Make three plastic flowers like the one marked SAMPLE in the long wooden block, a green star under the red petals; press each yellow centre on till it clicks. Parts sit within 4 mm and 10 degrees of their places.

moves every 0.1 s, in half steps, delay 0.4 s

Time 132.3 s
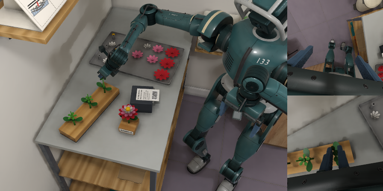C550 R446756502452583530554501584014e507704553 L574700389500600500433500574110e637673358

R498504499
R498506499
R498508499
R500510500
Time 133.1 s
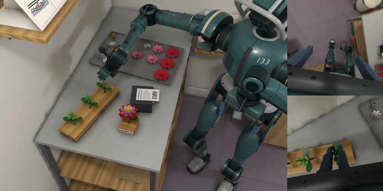C550 R446758502452583530554501584014e506705553 L574700389500600500433500574110e637673358

R500512500
R500510500
R500510500
R500510500
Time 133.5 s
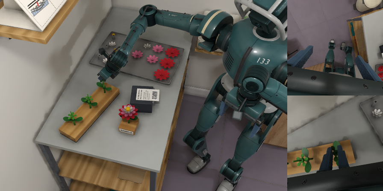C550 R446760502452583530554501584014e506705552 L574700389500600500433500574110e637673358

R500510500
R500510500
R500510500
R500510500
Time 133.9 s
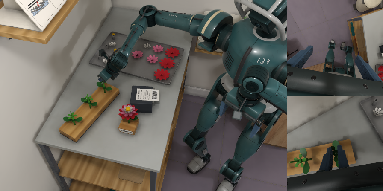C550 R446763502452583530554501584014e506706552 L574700389500600500433500574110e637673358

R500510500
R500510500
R500510500
R500510500
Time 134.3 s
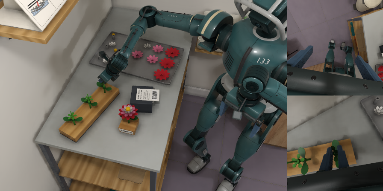C550 R446765502452583530554501584014e506706552 L574700389500600500433500574110e637673358

R500510500
R500506500
hold
hold
